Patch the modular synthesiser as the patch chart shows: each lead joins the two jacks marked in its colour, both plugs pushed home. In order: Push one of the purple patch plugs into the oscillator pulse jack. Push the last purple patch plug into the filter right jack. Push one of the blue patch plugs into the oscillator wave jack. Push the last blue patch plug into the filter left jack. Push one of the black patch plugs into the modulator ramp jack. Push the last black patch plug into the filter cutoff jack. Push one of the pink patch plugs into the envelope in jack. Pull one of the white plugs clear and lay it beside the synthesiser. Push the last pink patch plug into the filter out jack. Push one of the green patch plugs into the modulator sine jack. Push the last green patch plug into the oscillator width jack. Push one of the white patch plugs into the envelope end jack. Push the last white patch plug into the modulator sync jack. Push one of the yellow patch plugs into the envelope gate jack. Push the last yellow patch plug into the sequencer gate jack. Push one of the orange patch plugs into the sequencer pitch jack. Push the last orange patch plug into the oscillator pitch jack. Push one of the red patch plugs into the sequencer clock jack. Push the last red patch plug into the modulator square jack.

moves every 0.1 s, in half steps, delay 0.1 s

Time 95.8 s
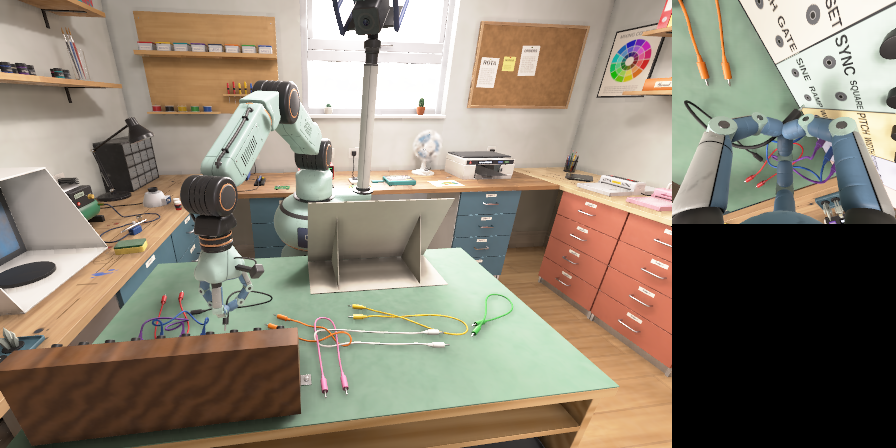C522 R445607376500600497421498438002t500491633i506503630m492506633e462504455

Rt500504497i499499499m505495496
hold
hold
R499508496i499499500
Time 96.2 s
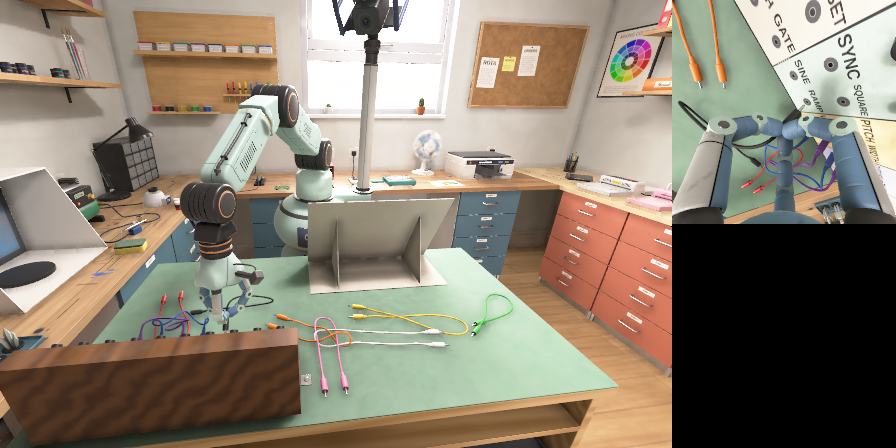C522 R445609376500600496421498438002t500491633i506503630m492506633e462506453

R499516491501500502500
R498514494
hold
hold
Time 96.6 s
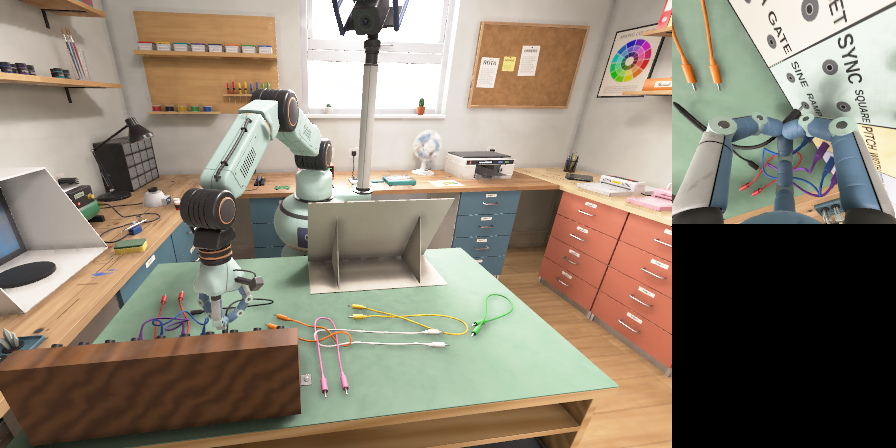C522 R445611375500600497421498438002t500491633i506503630m492506633e462509452

hold
R497504499m506495496
R493510500t500505497i498499499
R493510500
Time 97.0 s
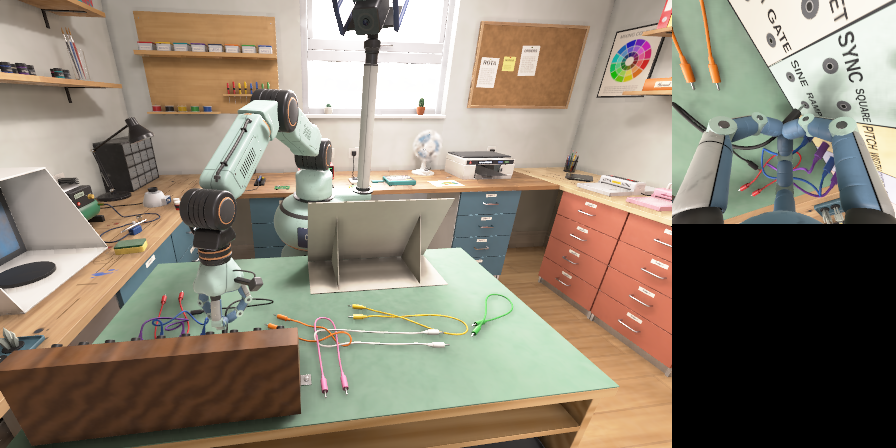C522 R444612375500600497421498438002t500491633i506503630m492506633e462509452

R494508499m506495495
R496506501
R497504499
R504502492
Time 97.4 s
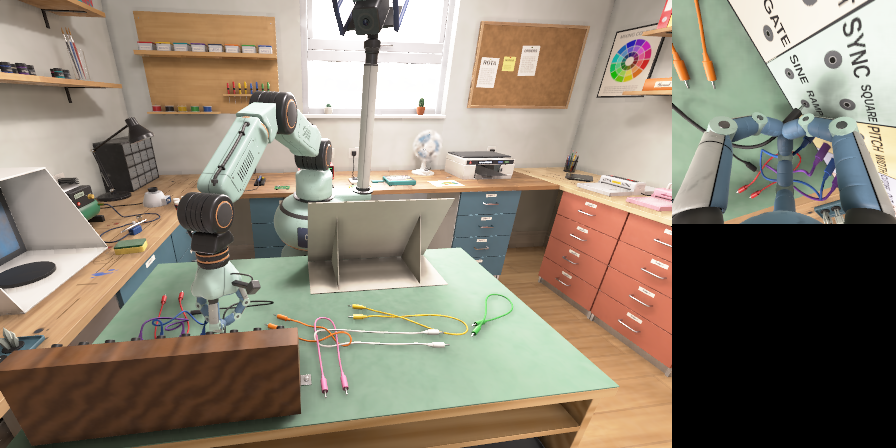C522 R443614375500600496421498438002t500491633i506503630m492506634e461510452

R510498486
R510500486i497498498m507494494
R505506487t500506496
Ri496498497m509494493
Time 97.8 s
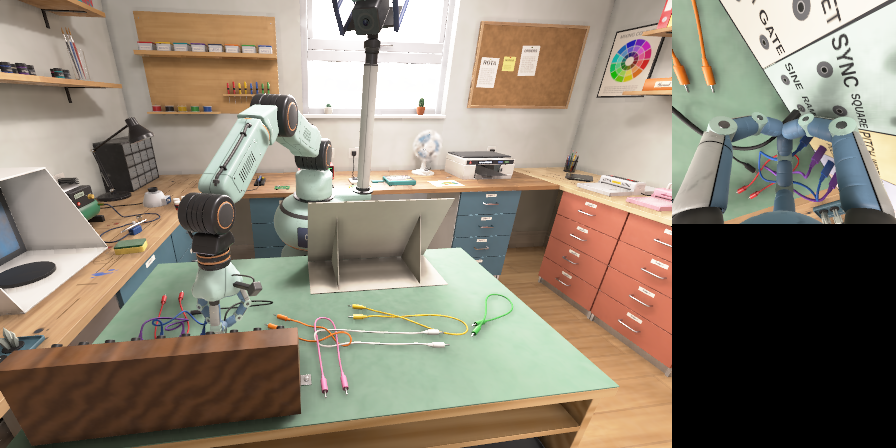C522 R444613373500600497421498438001t500491633i506503630m492506633e461512451

Rt500507496
hold
hold
R501506494t500511492i491495493m514491488
R503508493t500517486i484491484m521487479
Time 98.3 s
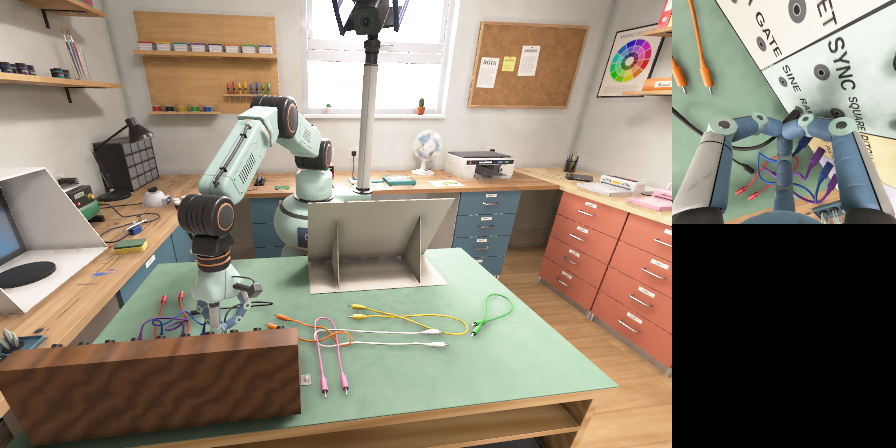C522 R444614372500600497421498438001t500491633i505503630m492506633e462513450

R503510491t500519484i481489481m524485475
R501512487
R502512489
hold
